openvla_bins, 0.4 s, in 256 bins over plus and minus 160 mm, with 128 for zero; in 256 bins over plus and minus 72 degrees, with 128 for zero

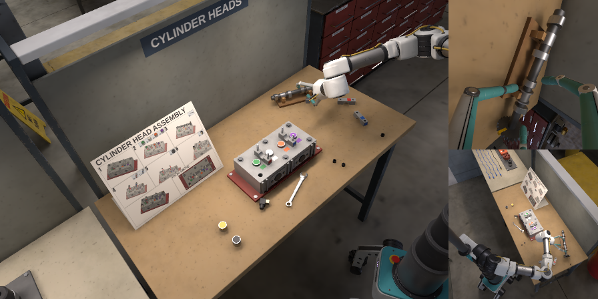R 383 -265 1596, -14 -11 98, -10 -99 -12, 87, tips 0 -18 199, 41 23 200, -74 42 200. Base. Camera 1952, -10 -66 -75

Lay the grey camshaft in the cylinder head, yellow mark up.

125 126 146 128 128 128 127 128 128 128 128 128 128 128 128 128 128 128 128
